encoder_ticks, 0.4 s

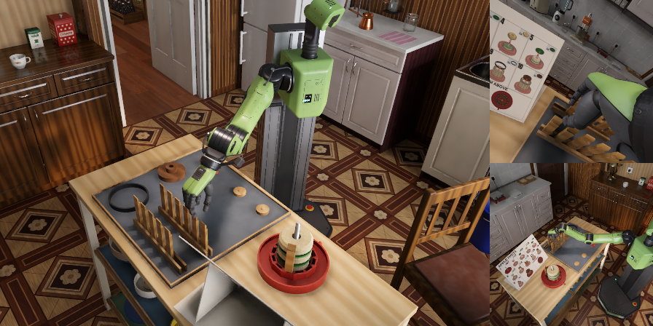R joints 62 38 63 -92 35, 629 -557 196, 12 -1 -99, 48 -88 6, 15, tips 15 26 125, 15 67 125, 7 43 75, -10 41 66. Torso joints 609. Base. Camera 1589 -706 1093, -77 23 -59, 26 97 3
2751,2475,2761,1004,2446,15,15,26,125,15,67,125,7,43,75,-10,41,66,609,0,0,2048

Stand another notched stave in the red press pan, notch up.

2729,2462,2763,1006,2473,15,15,26,124,15,67,125,7,43,75,-10,41,66,609,0,0,2048
